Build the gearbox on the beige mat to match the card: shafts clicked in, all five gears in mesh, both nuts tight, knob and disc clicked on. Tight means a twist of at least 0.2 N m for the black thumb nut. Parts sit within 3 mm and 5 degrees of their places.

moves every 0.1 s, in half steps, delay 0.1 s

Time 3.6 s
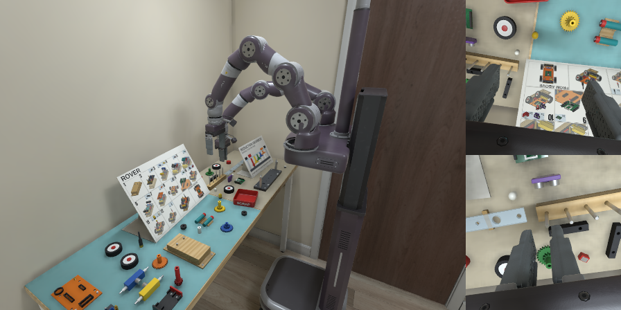C523 R486643569501600500448501415020e539540557 L480604510500600500449500414094e521495486

hold
hold
hold
hold
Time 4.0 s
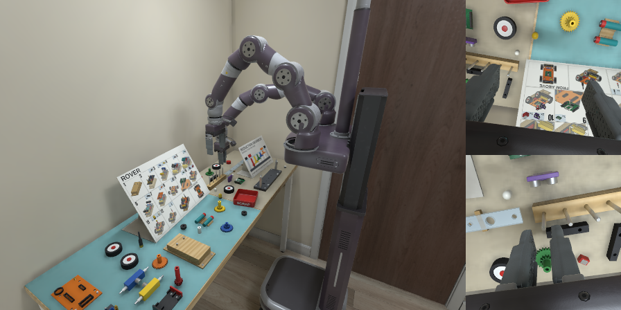C523 R485646569500600500448500415020e538545557 L480604510500600500449500414094e521495486

hold
R503498501
R504496502
hold
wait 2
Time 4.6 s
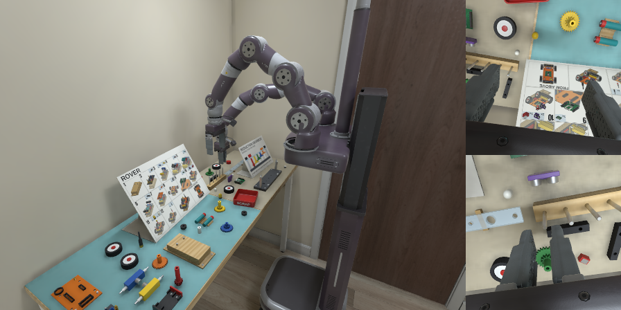C523 R486646569500600500448500415020e538544558 L480604510500600500449500414094e521495486

R502516496
R502536496
R501544497
R502542499
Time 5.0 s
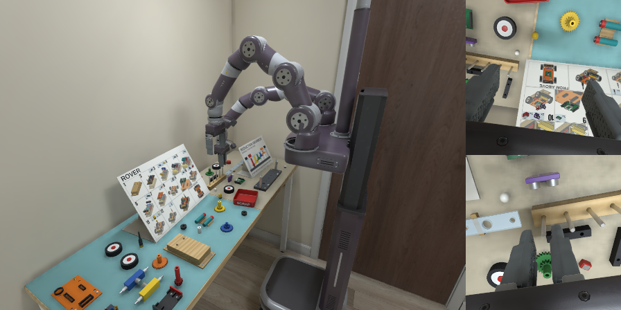C523 R485652569500600500448500415020e537550557 L480604510500600500449500414094e521495486

R504536499
R503528501
R502514499
hold
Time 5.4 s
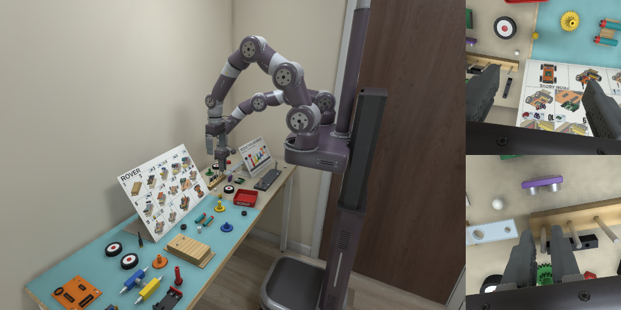C523 R485659569500600500448500415020e537556557 L480604510500600500449500414094e521495486

hold
R503498501500500500480
hold
hold
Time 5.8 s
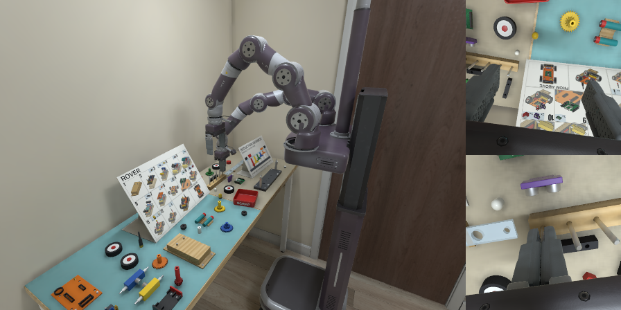C523 R485659568500600500448500415005e537556557 L480604510500600500449500414094e521495486

hold
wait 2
R503466501 L499518517500500500460
R503432501 L494540538500500500460
R503406501 L491558554500500500460
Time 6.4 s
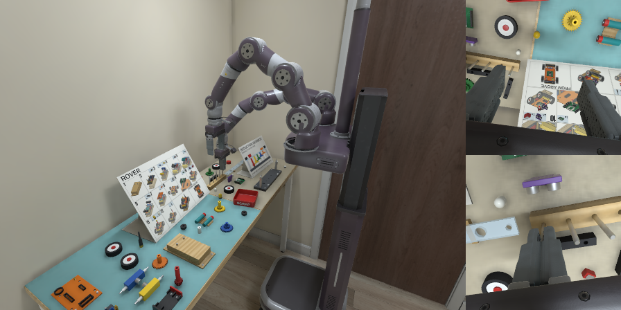C523 R486654569500600500448500415005e537554557 L479607513500600500449500414067e520497487

R510398501 L489566563501500502466
R531398503 L489572565
R557408505 L489572565
R579426507 L490570564501502502500
